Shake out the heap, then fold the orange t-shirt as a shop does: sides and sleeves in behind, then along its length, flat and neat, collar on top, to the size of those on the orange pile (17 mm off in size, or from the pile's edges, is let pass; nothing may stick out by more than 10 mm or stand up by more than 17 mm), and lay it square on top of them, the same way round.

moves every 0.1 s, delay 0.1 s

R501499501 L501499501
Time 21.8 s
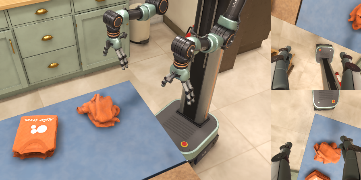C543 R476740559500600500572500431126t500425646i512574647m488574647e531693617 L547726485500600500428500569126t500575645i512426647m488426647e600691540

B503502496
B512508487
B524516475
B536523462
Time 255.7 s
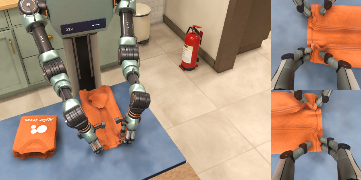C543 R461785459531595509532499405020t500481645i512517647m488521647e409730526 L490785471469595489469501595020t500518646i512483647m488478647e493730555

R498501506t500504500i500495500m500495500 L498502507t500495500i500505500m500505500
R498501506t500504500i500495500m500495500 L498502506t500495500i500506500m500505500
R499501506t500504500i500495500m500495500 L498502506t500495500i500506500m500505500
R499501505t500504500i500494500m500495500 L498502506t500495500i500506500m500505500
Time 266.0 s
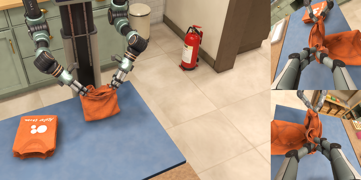C543 R443752512572568488528455415000t500490645i512502647m488504646e377715596 L475752523450568447471544585000t500507645i512494648m488494647e477714630

R494515518494500498500 L495515519494500498500
R494515518494500498500 L495515519494500498500
R494515518493500498500 L494515518493500497500
R495515518493500498500 L494515517493500497500
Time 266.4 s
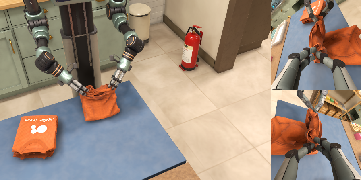C543 R441758519574565482527447419000t500490645i512502647m488504646e374712606 L473758531452565441472552581000t500507645i512494648m488494647e474712640

R495516518494500498500 L494516517494500498500
R495516517494500498500 L495516517494500498500
R494517516494500498500 L495516516494500498500
R494517516494500498500 L495517517494500498500
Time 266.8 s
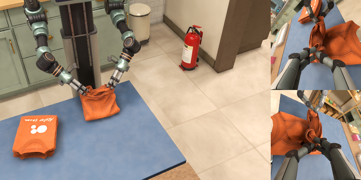C543 R439765526576561476525439425000t500490645i512502647m488504646e371709614 L471765537454561435474561575000t500507645i512494648m488494647e472709648

R495516516494500498500 L495516516494500498500
R495516516494501498500 L495516516494500497500
R495516516494501499500 L494517516494499497500
R495515515494501499500 L494516516495499498500
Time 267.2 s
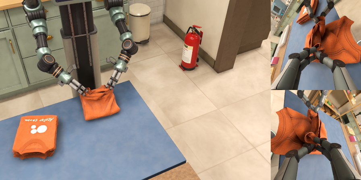C543 R437772532577557471523432430000t500490645i512502647m488504646e369706619 L469772544456557430477568570000t500507645i512494648m488494647e470706653

R496513513495501499500 L496512513496499498500
R496510510 L497509510497500498500
R498505505498500500500 L498505504
L499502501
